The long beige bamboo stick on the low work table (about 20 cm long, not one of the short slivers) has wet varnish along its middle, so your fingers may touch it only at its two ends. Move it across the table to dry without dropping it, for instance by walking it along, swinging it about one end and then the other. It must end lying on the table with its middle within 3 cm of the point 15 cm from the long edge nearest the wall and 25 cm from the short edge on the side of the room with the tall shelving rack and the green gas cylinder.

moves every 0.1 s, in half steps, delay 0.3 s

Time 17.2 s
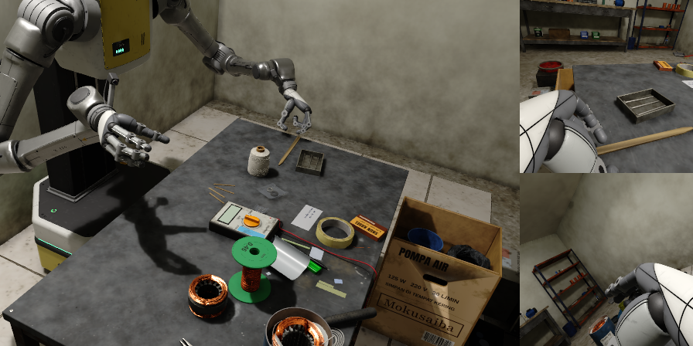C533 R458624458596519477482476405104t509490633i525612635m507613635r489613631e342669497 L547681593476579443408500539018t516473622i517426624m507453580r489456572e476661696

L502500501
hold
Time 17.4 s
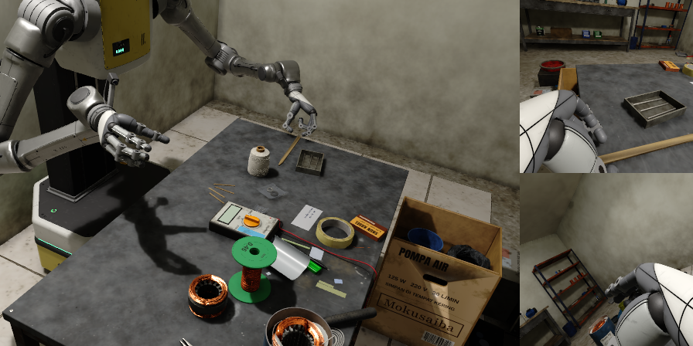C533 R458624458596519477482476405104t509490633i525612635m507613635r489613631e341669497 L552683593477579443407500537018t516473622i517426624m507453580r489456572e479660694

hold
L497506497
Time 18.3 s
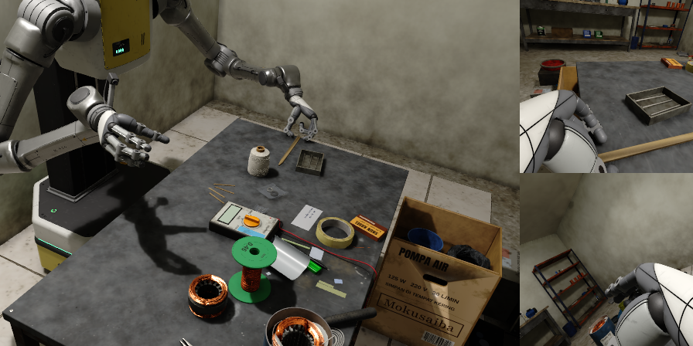C533 R458624458596519477482476405104t509490633i525612635m507613635r489613631e341669497 L552687592477579443407500537018t516473622i517426624m507453580r489456572e478662693

hold
hold
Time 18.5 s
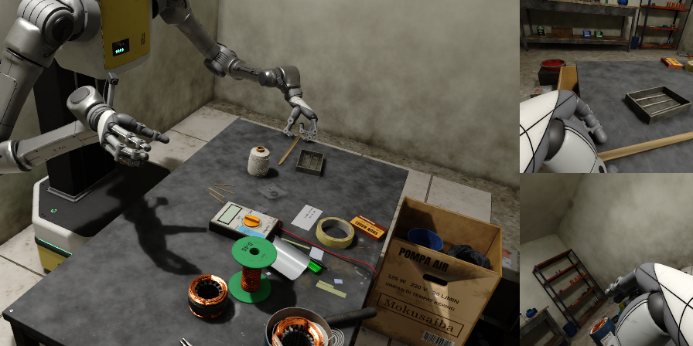C533 R457624458596519477482476405104t509490633i525612635m507613635r489613631e341669497 L552687592477579443407500537018t516473622i517425624m507453580r489456572e478662692

hold
L499500502t500499501i500502500
Lt501495500i501505500
hold
Lt501495500i501505500
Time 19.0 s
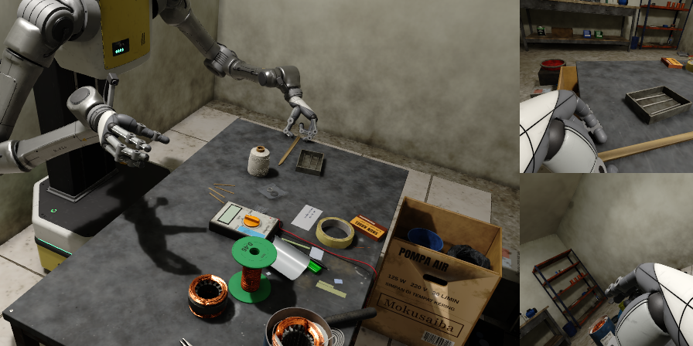C533 R458624458596519477482476405104t509490633i525612635m507613635r489613631e342669497 L552687592477579443407500537018t516473622i517426624m507453580r489456572e478662692

Lt500496500i500505500
Lt500496500i500505500
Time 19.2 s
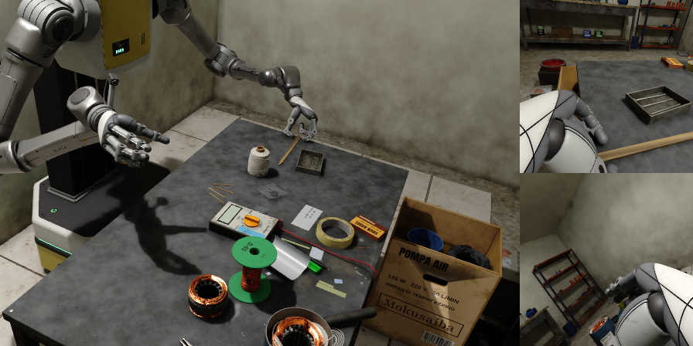C533 R458624458596519477482476405104t509490633i525612635m507613635r489613631e342669497 L552687592477579443407500537013t516470622i518429624m507453580r489456572e478662692

Lt500496500i500505500
Lt501496500i501505500
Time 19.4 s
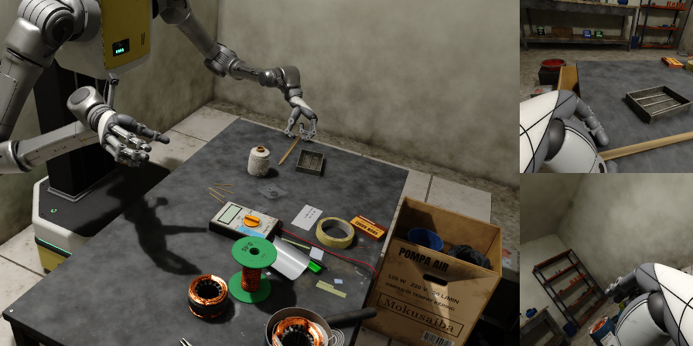C533 R458624458596519477482476405104t509490633i525612635m507613635r489613631e342669497 L552687592477579443407500537010t517468622i518431624m507453580r489456572e478662692

L498498499t501496500i501505500
Lt501496500i501505500
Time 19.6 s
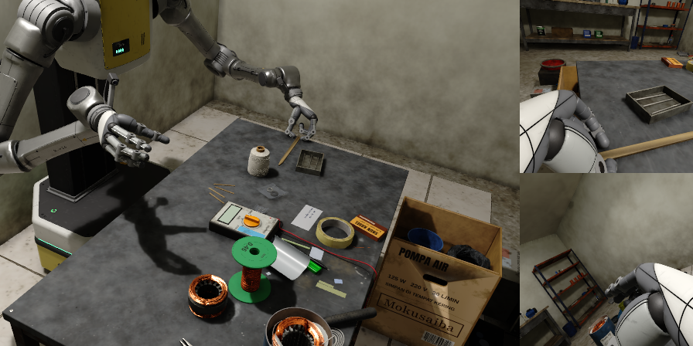C533 R458624458596519477482476405104t509490633i525612635m507613635r489613631e342669497 L552687592477579443407500537006t517466622i518434624m507453580r489456572e478662692

Lt500496501i500505500
Lt500499500i500502499r500500499
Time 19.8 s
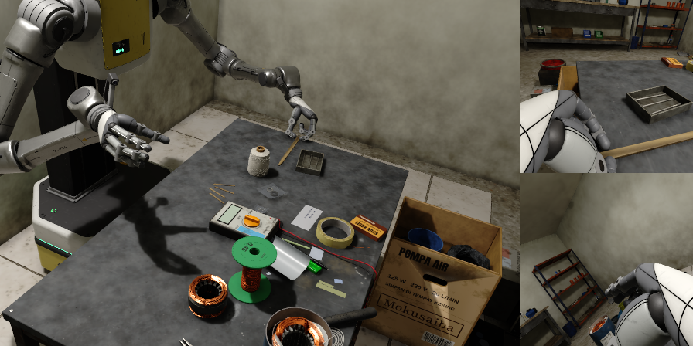C533 R458624458596519477482476405104t509490633i525612635m507613635r489613631e341669497 L552687592477579443407500537002t517463622i519437624m507453580r489456572e478662692

Lt500496498i500504497m500500498r500500497
Li501504497m500500496
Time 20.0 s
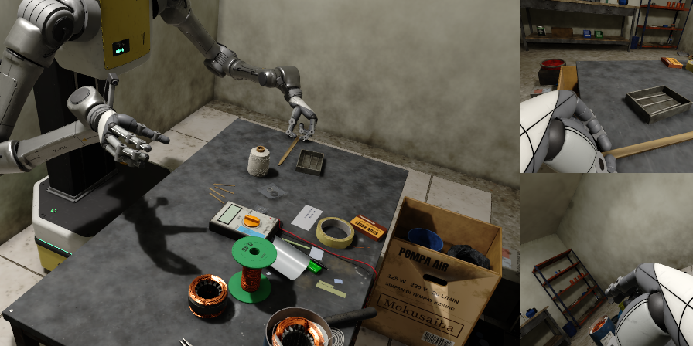C533 R458624458596519477482476405104t509490633i525612635m507613635r489613631e341669497 L552687592477579443407500537000t518462622i519439624m507453580r489456572e478662692

Lt501494498i501506498r500500497
Lt501493498i501507498m500500497r500500497
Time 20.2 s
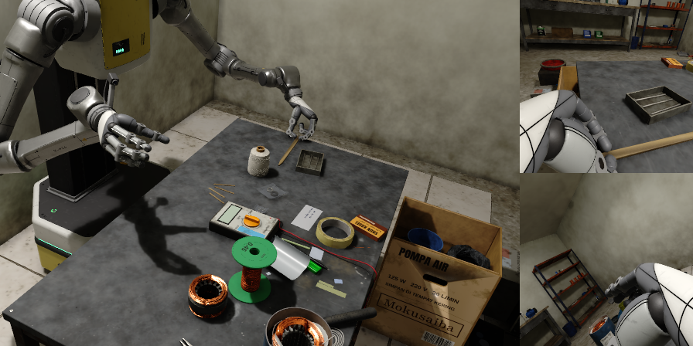C533 R458624458596519477482476405104t509490633i525612635m507613635r489613631e341669497 L552687592477579443407500537000t518462623i519440624m507453580r489456571e478662692

Lt501494498i501505498m500500497r500500497
Lm500500497r500500497
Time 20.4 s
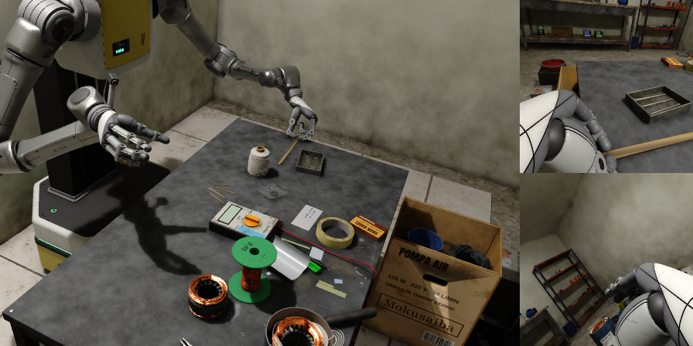C533 R458624458596519477482476405104t509490633i525612635m507613635r489613631e341669497 L552687592477579443407500537000t518462622i519440624m507453577r489456569e478662692

Lt501494498m500500497r500499497
Li500504498
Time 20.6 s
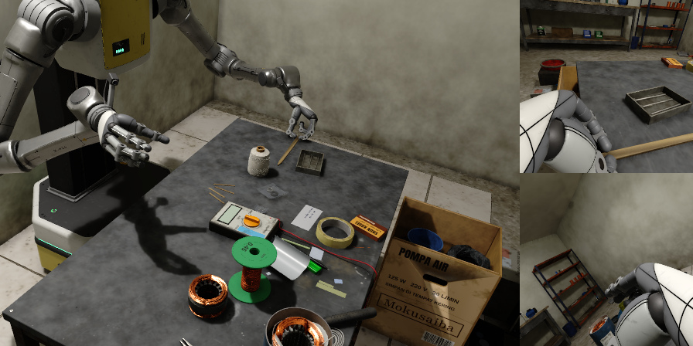C533 R458624458596519477482476405104t509490633i525612635m507613635r489613631e341669497 L552687592477579443407500537000t518462623i519440624m507453576r489456567e478662692

hold
hold
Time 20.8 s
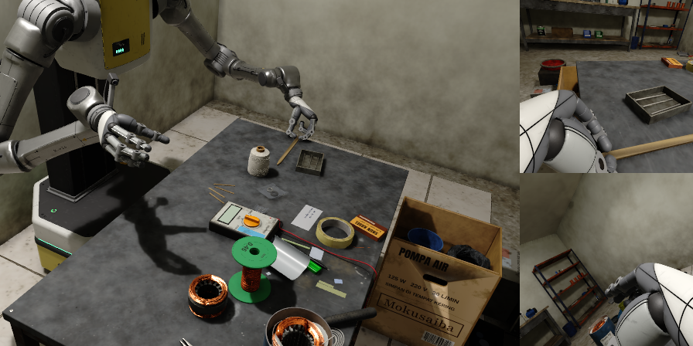C533 R458624458596519477482476405104t509490633i525612635m507613635r489613631e341669497 L552687592477579443407500537000t518462622i520440624m507453573r489455564e478662692

L500494500i501505498m500499499
L500490500i501504498
L500484500
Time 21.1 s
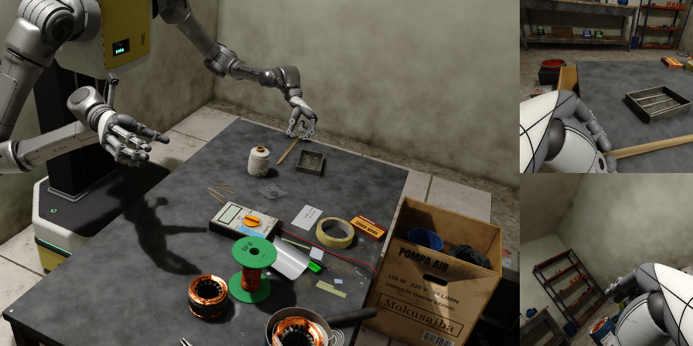C533 R458624458596519477482476405104t509490633i525612635m507613635r489613631e341669497 L552687592477579443407500537000t518462622i519440624m507453572r489455563e478662692

L497480501
L497480501t500495498
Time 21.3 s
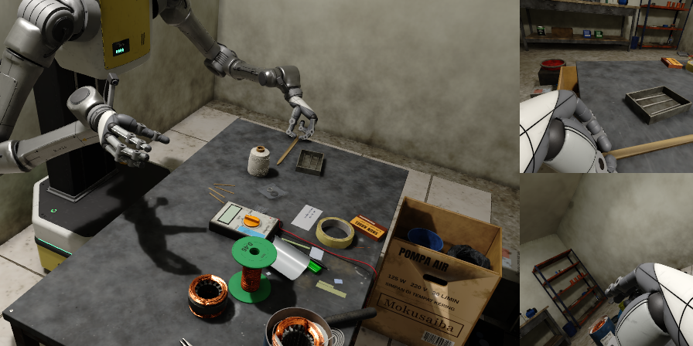C533 R458624458596519477482476405104t509490633i525612635m507613635r489613631e341669497 L552686592477579443407500537000t518462622i519440624m507452572r489455563e478662692

L499482502
L500486500
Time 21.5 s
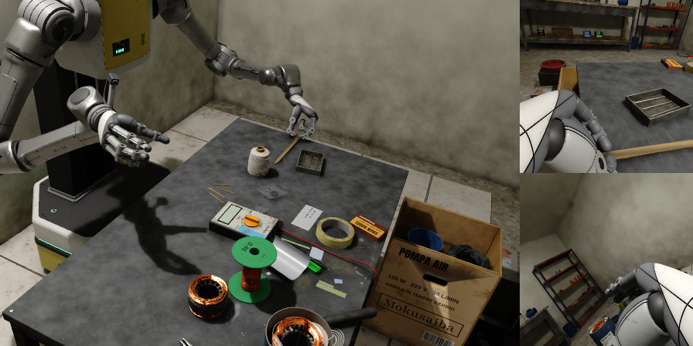C533 R458624458596519477482476405104t509490633i525612635m507613635r489613631e341669497 L552684592477579443407500537000t518461622i519440624m507452571r489455563e479661693

hold
hold
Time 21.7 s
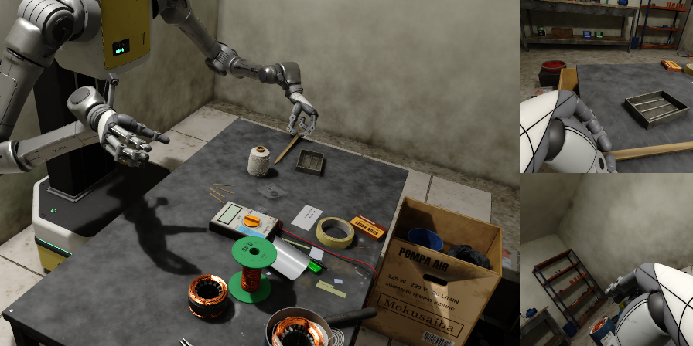C533 R458624458596519477482476405104t509490633i525612635m507613635r489613631e341669497 L552683592477579443407500537000t518461622i519440624m507452571r489455563e479661693

hold
Le508488509
